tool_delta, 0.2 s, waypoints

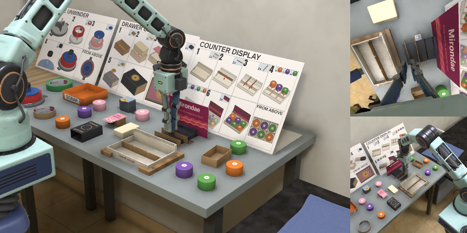R -12 666 1468, 0 100 -1, 67 1 74, 14. Base. Camera 739, 0 40 92, 100 0 0

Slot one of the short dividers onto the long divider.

R500503503499500499500 B500500500
